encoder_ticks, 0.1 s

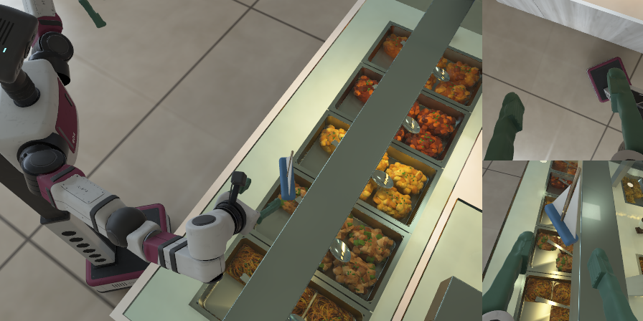R joints 79 63 27 -104 99 -59, 584 -396 128, 60 53 -59, 66 -75 0, 66. L joints 51 119 117 -51 101 29, 253 287 122, 37 -3 -93, -17 -98 -4, 100. Torso joints 945. Camera 482 -751 954, 8 48 -87, 98 -19 -1
2949,2768,2350,861,3175,1374,66,2625,3402,3378,1467,3195,2374,100,945

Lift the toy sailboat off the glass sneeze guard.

2939,2722,2350,858,3088,1397,71,2620,3406,3377,1468,3191,2371,100,945
